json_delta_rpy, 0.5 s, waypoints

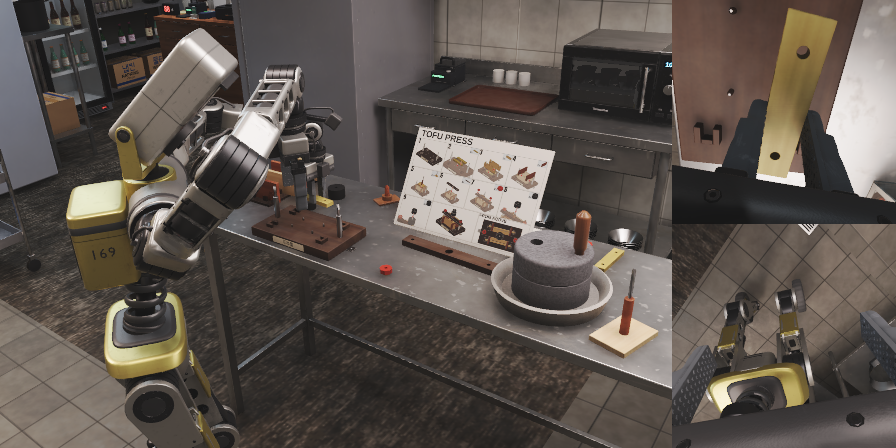R 302 -158 1261, 0 0 -100, 0 -100 0, 110. L 474 432 970, 0 0 -100, 86 51 0, 27. Base. Camera 99 -1290 1760, 21 87 -45, 96 -27 -6

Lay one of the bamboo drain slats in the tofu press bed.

{"right": {"position": {"x": 0.5, "y": -0.5, "z": -0.2}}, "left": {"position": {"x": -9.2, "y": 6.5, "z": -47.7}, "rotation": {"roll": -0.1, "pitch": -0.4, "yaw": 4.9}, "grip": 0.15}, "base": {"forward": 0.2, "left": 0.1, "turn_left": 0.0}}
